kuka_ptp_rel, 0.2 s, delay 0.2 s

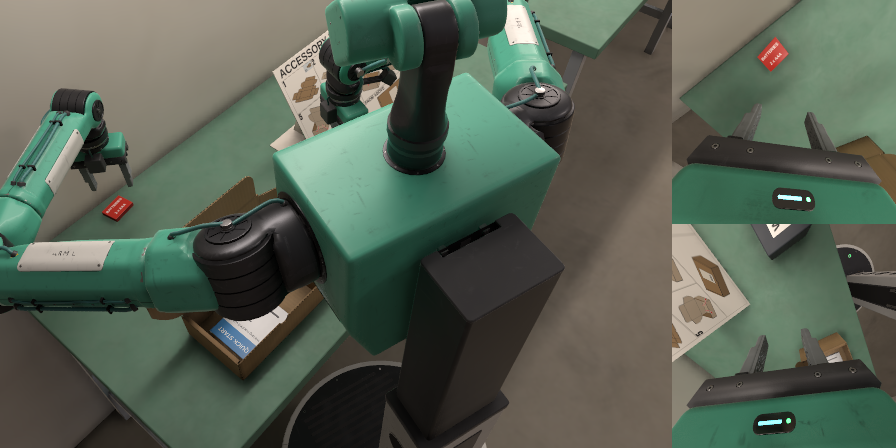R joints 82 37 -86 131 -96 94 5, 401 -102 1102, 1 0 -100, -100 2 -1, 50. L joints 68 53 -74 93 77 -88 16, 615 346 1023, 0 0 -100, -38 -93 1, 65. Torso joints 777. Base. Camera -367 364 2017, 52 -30 -80, -51 -86 0

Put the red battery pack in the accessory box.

R: PTP_REL {A1 -0.07, A2 -0.01, A3 -0.06, A4 0.01, A5 -0.11, A6 -0.03, A7 0.02}
L: PTP_REL {A1 -2.03, A2 -5.31, A3 0.40, A4 -9.83, A5 -2.04, A6 2.77, A7 14.35}
L: GRIP(69.5)
